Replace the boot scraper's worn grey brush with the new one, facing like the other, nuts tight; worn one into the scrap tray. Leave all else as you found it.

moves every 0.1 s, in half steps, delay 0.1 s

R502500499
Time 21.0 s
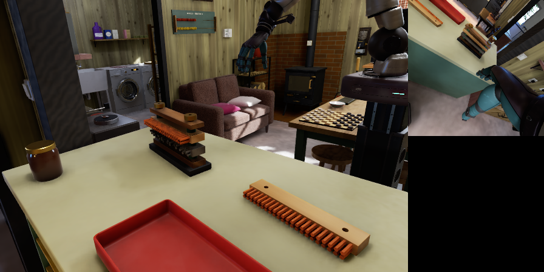C520 R547523510500600500422500437096t515488623i521606624m504606625r487607622l472604602e629422493

B504499499
B514496498
B528491496
B540487494
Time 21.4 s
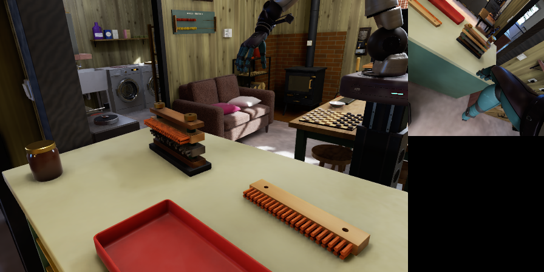C520 R543523509500600500422500438096t515488623i521606624m504606625r487607622l472604602e623422491

B550485492
B556483491
B559482491
B557482491
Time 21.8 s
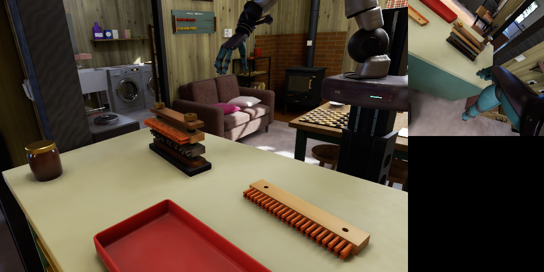C520 R520523503500600500420500440096t515488623i521606624m504606625r487607622l472604602e600422483

B552484492
R504498503 B543487493
B532490495
B519494497
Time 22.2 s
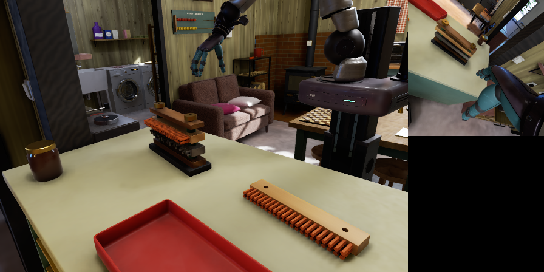C520 R500523498500600500419500441096t515488623i521606624m504606625r487607622l472604602e581422477

hold
hold
hold
hold
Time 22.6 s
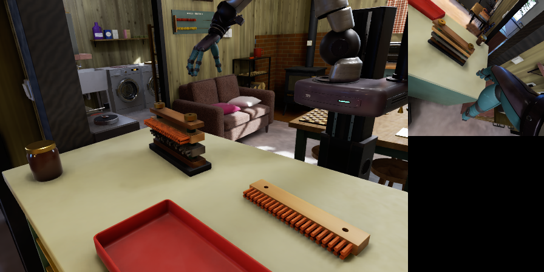C520 R500523499500600500419500442096t515488623i521606624m504606625r487607622l472604602e580422476

hold
R499500498
hold
hold
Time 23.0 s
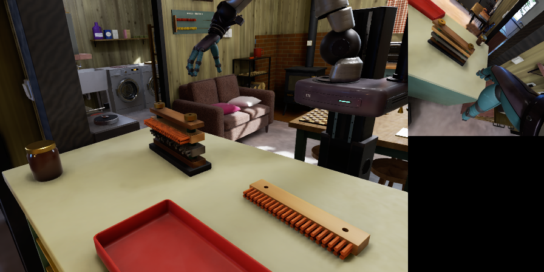C520 R500523498500600500419500442096t515488623i521606624m504606625r487607622l472604602e580422476

hold
R495498498501500502500
R481496493501502506500
R462490489500504513500
R441484484501506520500
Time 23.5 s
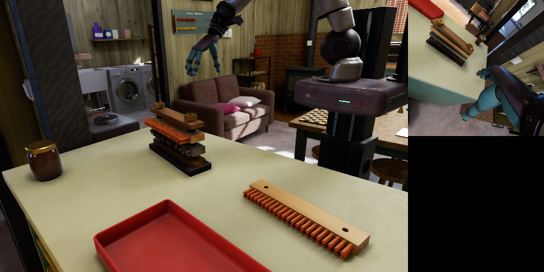C520 R496522497497600500418498442096t515488623i521606624m504606625r487607622l472604602e579422476

R421480478501510526500
R407474472502514532500e482504491
R396468468501518535500e481506487
R391464466502522537500e477506484
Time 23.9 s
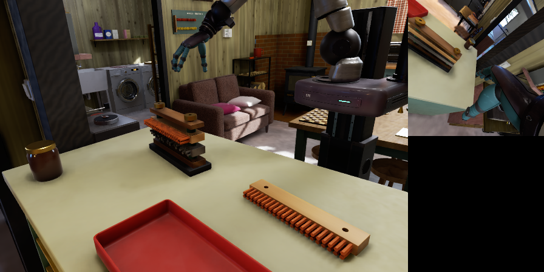C520 R481518493480598502416484448096t515488623i521606624m504606625r487607622l472604602e576423475

R387462463501526535500e475508485
R391464461500530533500e474508483
R401468461498534528500e474510479
R413476457497538521500
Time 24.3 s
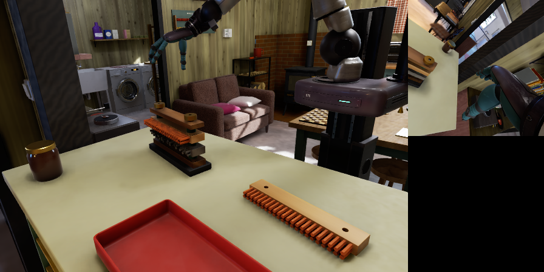C520 R461512487463593507413468463096t515488623i521606624m504606625r487607622l472604602e572424472

R429488454495540513500
R445500449494540505500
R463516442491538495500e474510473
R481528436489536485500
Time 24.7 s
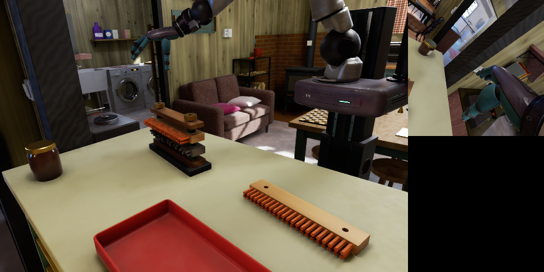C520 R449512479461591513408463485096t515488623i521606624m504606625r487607622l472604602e567426468

R497536428488532479500e478510473
R511544421485526474500e480510467
R523546414484520472500e484510466
R534548413485516469500e485508469
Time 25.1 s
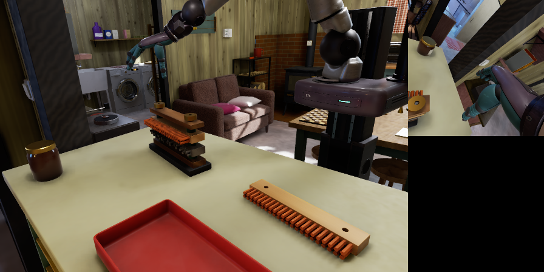C520 R450519466476597510403476503096t515488623i521606624m504606625r487607622l472604602e564428463

R537544416485512469500e488508475
R539538424486508471500e490508478
R535532434488504475500e491506482
R530524448491502480500e492506488
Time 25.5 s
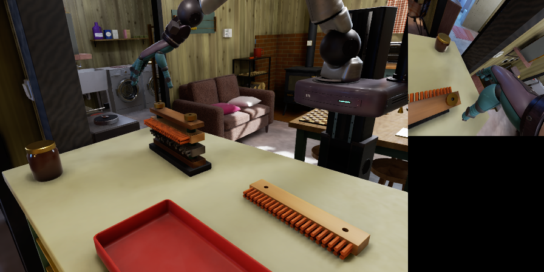C520 R457527452494600503401494510096t515488623i521606624m504606625r487607622l472604602e562429459

R520514464493502486500e494504492
R513506481
hold
hold
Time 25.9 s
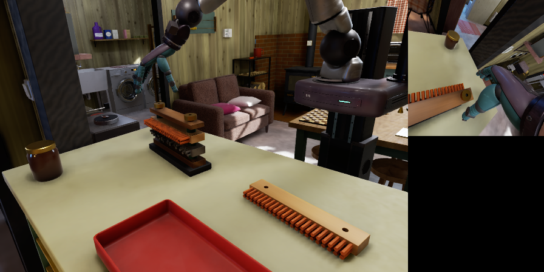C520 R460529447500600500401500511096t515488623i521606624m504606625r487607622l472604602e561429458

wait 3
R503498501
R504498503
hold
R504498503
hold
hold
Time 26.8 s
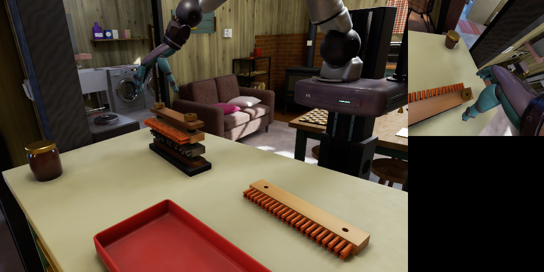C520 R460529447500600500401500511096t515488623i521606624m504606625r487607622l472604602e561429458

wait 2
R503496501e504504503
Re506510504
Re509516505
Re510520506
Re512524506
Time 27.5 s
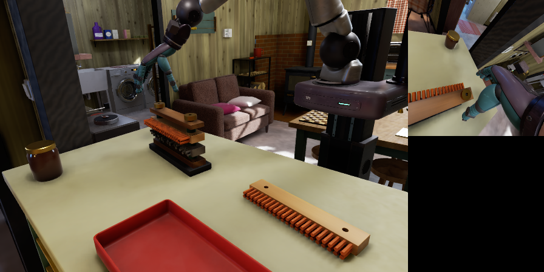C520 R460529447500600500401500511096t515488623i521606624m504606625r487607622l472604602e563431458

Re514526507
Re517530507
Re517534507
Re517538507
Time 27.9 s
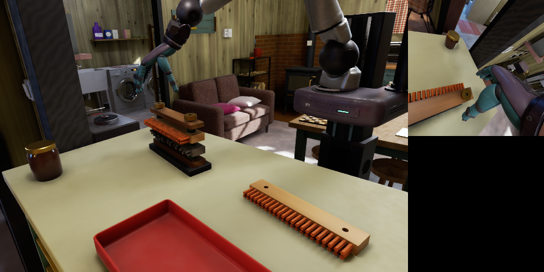C520 R460529447500600500401500511096t515488623i521606624m504606625r487607622l472604602e565436460

Re519540507
Re519542507
Re516544506
Re516544506
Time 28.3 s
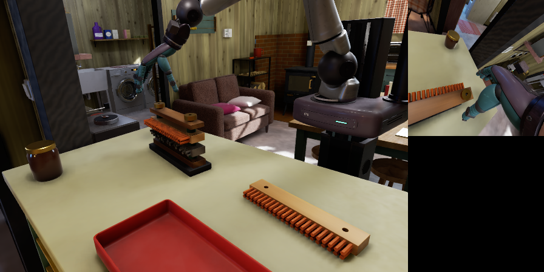C520 R460529447500600500401500511096t515488623i521606624m504606625r487607622l472604602e569443461

Re516544506
Re513546505
Re513546505
Re512546503
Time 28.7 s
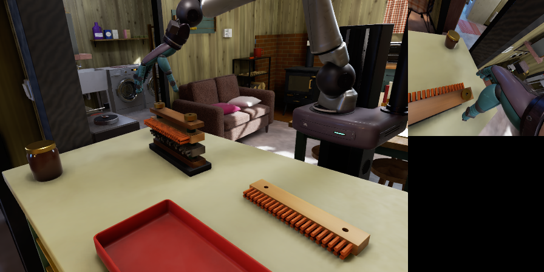C520 R460528447500600500401500511096t515488623i521606624m504606625r487607622l472604602e571451462

Re511546504
Re510546502
Re510548502
Re508550503
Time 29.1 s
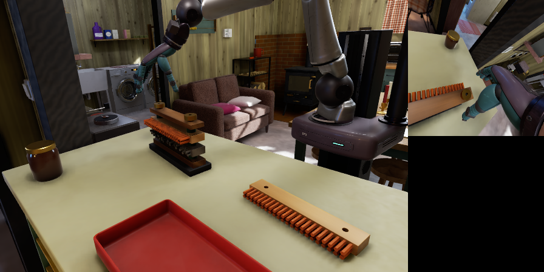C520 R460529447500600500401500511096t515488623i521606624m504606625r487607622l472604602e573459462

Re507544501
R501500502e505536502
R501500502e503528501
Re501522502
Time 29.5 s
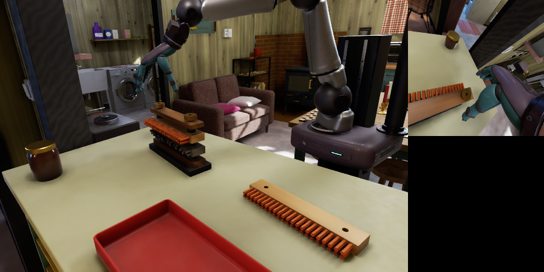C520 R460529447500600500401500511096t515488623i521606624m504606625r487607622l472604602e574466462

hold
hold
hold
hold
R503510501t500510501i500490501m500489500r500489500l500492504
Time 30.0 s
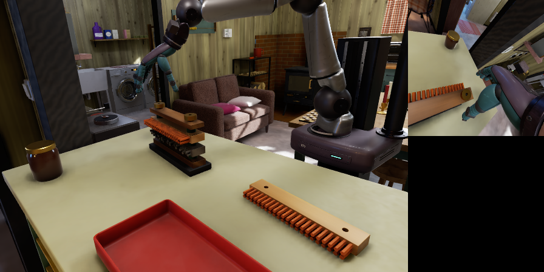C520 R460528447500600500401500511096t515488623i521606624m504606625r487607622l472604602e574467463

R505522502t500512501i500488501m500488500r500488500l500491505
R506538504498498501500t500513501i500487500m500488500r500489500
R506546504t500512500i500489500m500488500r500488500l501493503
R506546504t500512500i500488500m500488500r500488500l501491503
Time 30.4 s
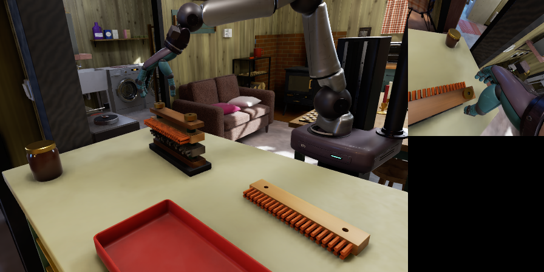C520 R460534447500600500401500510072t515503625i521590625m504591625r488592622l472595607e574467463

R504538503t500512500i500488500m500488500r500488500l501490502
R503526501t500504500i500498500m500499500r500494500l500492501
R503516501t501518498i500492499m500496499r500494500l500493500
R503508501t500503500i500497500m500495500
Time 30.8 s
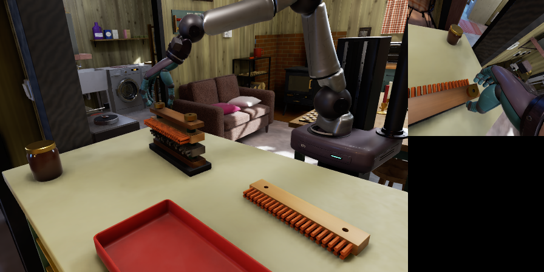C520 R461539447500600500401500510051t515515624i521580625m504583625r488580622l473583609e574468463

Rt500501500m500495500l500497500
Rt500504500i500496500m500498500
Rt500498500i500501500m500499500
Ri500501500
